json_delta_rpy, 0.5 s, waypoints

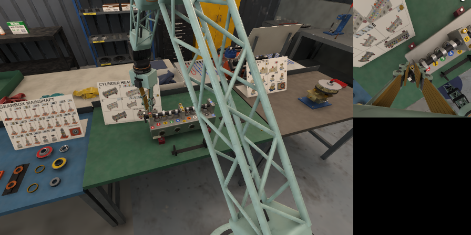R 819 148 1016, 0 0 -100, -69 -73 0, 19. Base. Head -16 43. Camera 60 187 1621, 70 -20 -68, -27 -96 0

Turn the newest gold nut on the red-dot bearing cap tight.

{"arm": {"position": {"x": 0.1, "y": 0.0, "z": -0.4}, "rotation": {"roll": 0.0, "pitch": 0.0, "yaw": 23.0}, "grip": 0.00}, "base": {"forward": 0.0, "left": 0.1, "turn_left": 0.0}}
